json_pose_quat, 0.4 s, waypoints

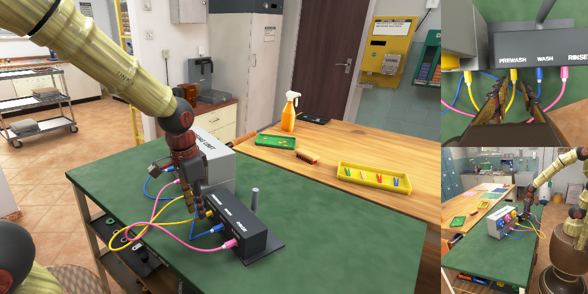R 449 11 76, 17 -3 -99, -17 -98 0, 28. Base. Camera 130 -455 531, 58 69 -43, 76 -64 1
{"arm": {"position": [0.449, 0.011, 0.076], "rotation": [0.006, 0.993, -0.087, 0.085], "gripper": 0.028}, "base": [0.000, 0.000, 0.000]}

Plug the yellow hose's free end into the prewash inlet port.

{"arm": {"position": [0.417, 0.015, 0.148], "rotation": [-0.006, 0.980, -0.087, 0.179]}}
